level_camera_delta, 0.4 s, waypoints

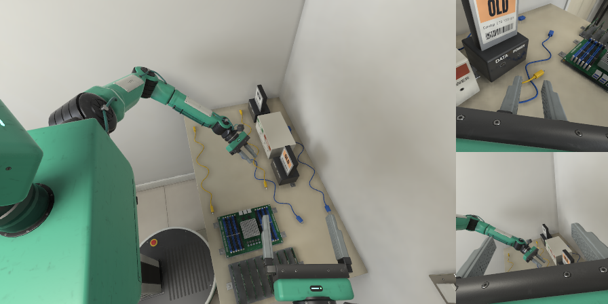R 132 424 105, -1 7 100, 100 -1 1, 110. L 115 915 524, 69 45 -57, -64 1 -77, 29. Base. Camera 1019, 0 85 52, 100 0 0

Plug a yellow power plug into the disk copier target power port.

R500500500500500500500 L530528479509549507500
